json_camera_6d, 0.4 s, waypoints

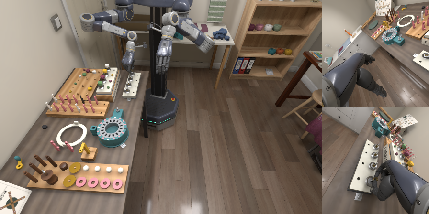R -215 -257 1248, -1 69 72, -29 69 -67, 2, tips 18 34 106, 19 57 108, 7 44 65, -10 42 58, -22 41 52. L 2 -230 959, -1 69 72, 27 -69 67, 96, tips 15 12 123, 21 -106 124, 4 -106 125, -13 -107 122, -28 -104 102. Base. Camera 1629, 1 -69 -72
{"right": {"position": [-0.215, -0.257, 1.248], "rotation": [0.958, 0.214, -0.191, -0.286, 0.690, -0.665], "gripper": 0.002, "thumb": [0.018, 0.034, 0.106], "index": [0.019, 0.057, 0.108], "middle": [0.007, 0.044, 0.065], "ring": [-0.010, 0.042, 0.058], "little": [-0.022, 0.041, 0.052]}, "left": {"position": [0.002, -0.230, 0.959], "rotation": [-0.963, -0.201, 0.179, 0.269, -0.694, 0.668], "gripper": 0.096, "thumb": [0.015, 0.012, 0.123], "index": [0.021, -0.106, 0.124], "middle": [0.004, -0.106, 0.125], "ring": [-0.013, -0.107, 0.122], "little": [-0.028, -0.104, 0.102]}, "base": [0.000, 0.000, 0.000]}

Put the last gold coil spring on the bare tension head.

{"right": {"position": [-0.215, -0.245, 1.260], "rotation": [0.958, 0.214, -0.191, -0.287, 0.690, -0.665], "gripper": 0.000, "thumb": [0.018, 0.037, 0.105], "index": [0.019, 0.053, 0.106], "middle": [0.007, 0.044, 0.065], "ring": [-0.010, 0.042, 0.057], "little": [-0.021, 0.041, 0.052]}, "left": {"position": [0.002, -0.230, 0.959], "rotation": [-0.963, -0.200, 0.179, 0.269, -0.694, 0.668], "gripper": 0.096, "thumb": [0.015, 0.012, 0.123], "index": [0.021, -0.106, 0.124], "middle": [0.004, -0.106, 0.125], "ring": [-0.013, -0.107, 0.122], "little": [-0.028, -0.104, 0.102]}, "base": [0.000, 0.000, 0.000]}
